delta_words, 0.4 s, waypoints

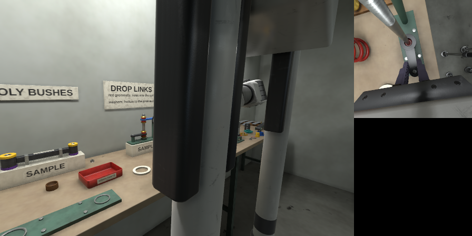R -10 318 733, 25 94 23, 70 0 -71, 21. Base. Camera 1119, 0 15 99, 100 -2 0

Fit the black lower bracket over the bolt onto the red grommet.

R down 4 tipaway 0 open 17 B500500500
